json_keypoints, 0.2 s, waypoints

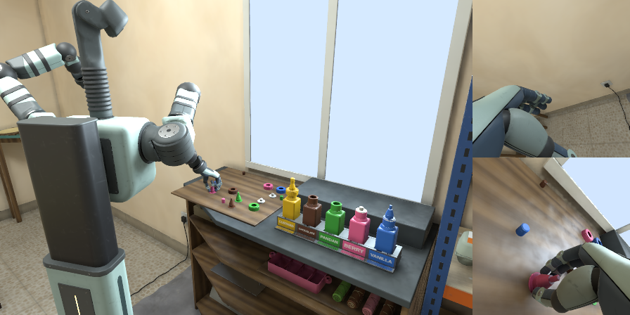R 486 -162 24, 0 0 -100, 60 -80 0, 15, tips 13 26 104, 20 54 105, 5 53 105, -9 34 54. L 441 332 394, 0 0 -100, -99 -17 0, 81, tips 13 10 103, 18 -89 104, 3 -89 105, -11 -90 102. Base. Camera -691 -614 593, 91 26 -32, 27 -96 -2
{"right": {"points": [486.8, -161.5, 144.4, 475.7, -147.6, 24.5, 496.8, -175.8, 24.4], "thumb": [13.0, 25.8, 104.5], "index": [19.9, 54.3, 105.2], "middle": [5.3, 53.0, 105.1], "ring": [-8.6, 34.0, 54.3]}, "left": {"points": [440.7, 331.6, 513.7, 391.1, 323.3, 393.7, 490.3, 340.3, 393.7], "thumb": [12.6, 10.3, 103.3], "index": [17.7, -89.0, 104.3], "middle": [3.4, -89.5, 105.3], "ring": [-10.6, -90.1, 102.1]}, "base": [0.0, 0.0, 0.000]}

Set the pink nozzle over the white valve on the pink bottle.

{"right": {"points": [486.8, -162.4, 145.9, 480.3, -154.6, 25.9, 492.4, -170.7, 25.9], "thumb": [13.9, 34.2, 102.3], "index": [18.9, 49.3, 104.2], "middle": [5.3, 49.5, 103.7], "ring": [-8.6, 33.9, 52.5]}, "left": {"points": [441.0, 331.5, 513.5, 391.3, 323.2, 393.5, 490.5, 340.2, 393.5]}, "base": [0.0, -0.1, 0.000]}
